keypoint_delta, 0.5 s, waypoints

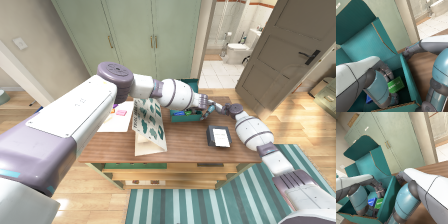R 229 661 631, -86 50 -7, -8 1 100, 119, tips 21 -22 146, 30 143 146, 5 141 148. L 161 673 621, -1 100 3, 30 3 -95, 49, tips 22 -25 153, 30 -94 154, 6 -94 155. Base. Head 0 47. Camera 1547, 0 73 68, 100 0 0

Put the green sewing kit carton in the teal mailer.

R500499501500500499500501499t502509503i500495502m500496501 L500466499501501495499500504t500504500i500502500m500501500 B500500500
